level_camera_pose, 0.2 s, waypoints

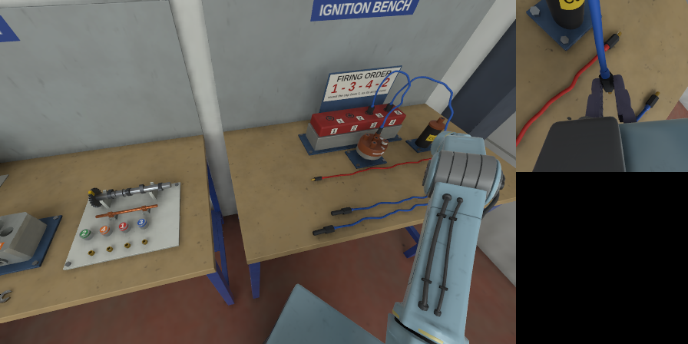R 705 566 564, 55 70 47, 83 -40 -38, 15. Base. Camera 630, 0 76 65, 100 0 0
R676642391555570547583460462015 B500500500

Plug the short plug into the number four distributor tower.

R664637392553562557584464460000
